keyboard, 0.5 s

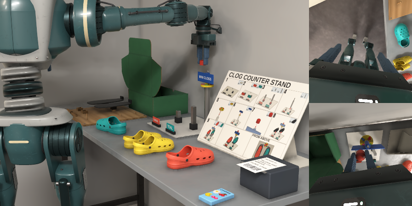R 210 215 1876, -1 100 1, 59 1 -81, 27. L -484 217 1709, 0 100 0, 100 0 -1, 110. Base. Camera 1294, 0 21 98, 100 1 0

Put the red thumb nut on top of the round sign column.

R> d10 f5 s8 q1 x27
